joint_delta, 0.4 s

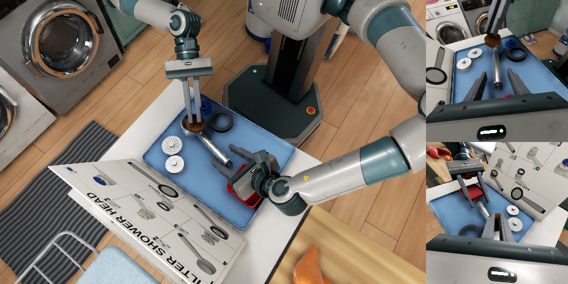R joints 83 28 -81 125 -135 62 55, 600 84 101, 53 62 -57, 76 -65 0, 12. L joints -65 132 39 92 -5 52 -104, 610 210 40, -6 -82 -57, -100 7 0, 60. Torso joints 532. Base. Camera 836 433 806, -28 -33 -90, -70 71 -4

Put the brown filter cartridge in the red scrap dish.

R510375483372523442441488 L592412453494455607516500 B500500500
